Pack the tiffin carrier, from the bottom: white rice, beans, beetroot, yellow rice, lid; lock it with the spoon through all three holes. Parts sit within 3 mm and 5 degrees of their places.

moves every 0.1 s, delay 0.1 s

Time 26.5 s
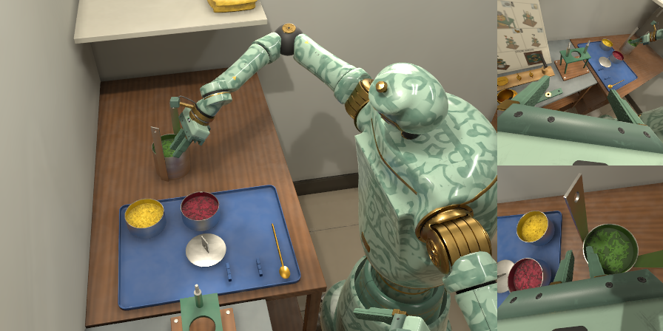C545 R444748513441578477465501594024e526694576 L537704346427554542545492589110e618734327

R537493476500500499500
R533498468500498498500
R527502459501497497500
R521505454501497497500e476487473
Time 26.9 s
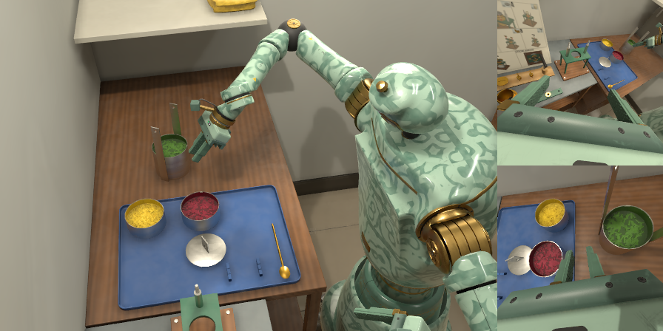C545 R461746500443579477464501593024e525690574 L537704346427554542545492589110e618734327

R517506451501496497500e474486468
R514507451501495497500e473490463
R512509451501496497500e473494460
R510511456500496497500e477498462
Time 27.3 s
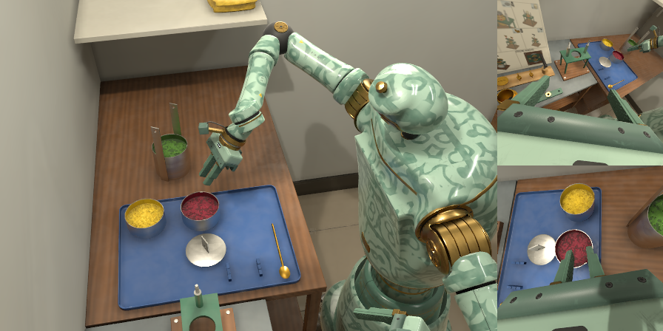C545 R468749479448582476459501591024e514685557 L537704346427554542545492589110e618733327

R506514464500497497500e482502468
R501515475500498498500e487504477
R497513487
R497509495500499500500
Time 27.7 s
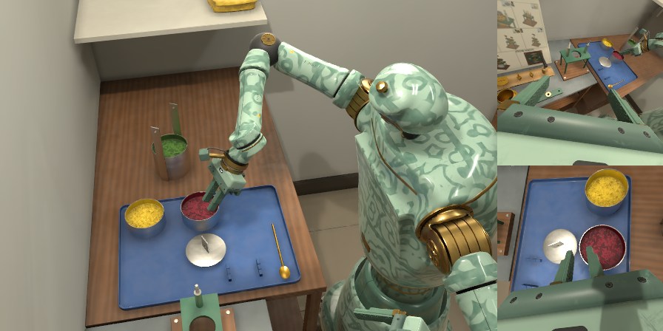C545 R470755465452584475456502590024e507687546 L537704346427554542545492589110e618733327

R499505498
hold
hold
hold
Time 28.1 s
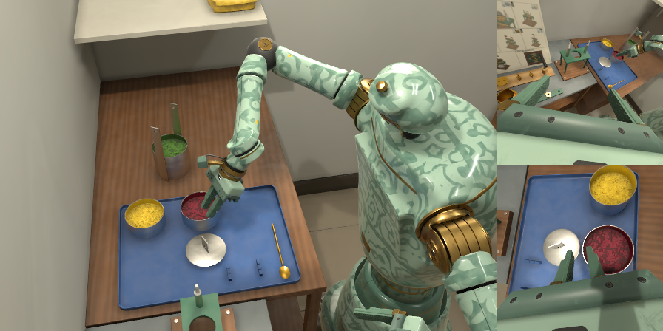C545 R469757464452584474455502589024e507688545 L537704346427554542545492589110e618734327

hold
R498507500
R497515500
R497518500
R498516500
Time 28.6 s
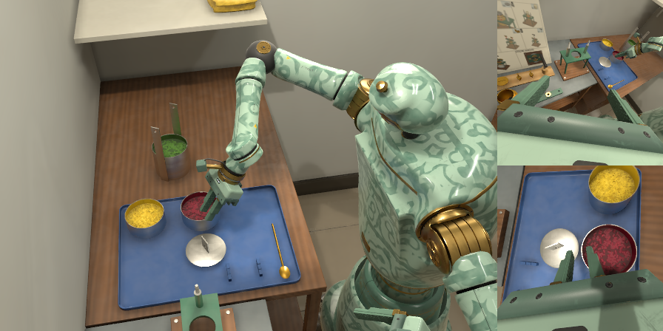C545 R468762464452584474455502589024e506691545 L537704346427554542545492589110e618734327

R500513500
R501511500
R500507500
hold
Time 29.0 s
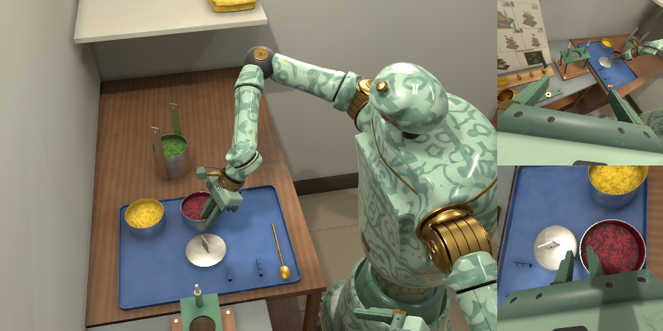C545 R468768464452584474455502589024e505694544 L537704346427554542545492589110e618734327

hold
R501499500500500500476
hold
hold
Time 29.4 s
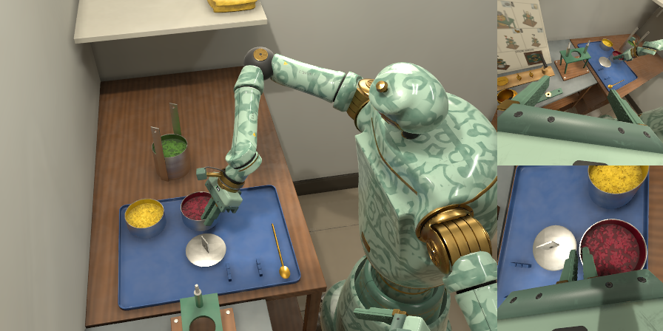C545 R468767464452584474455502589002e505694544 L537704346427554542545492589110e618734327

hold
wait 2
R500489500
R500478500500501500500
R500465501e506479502
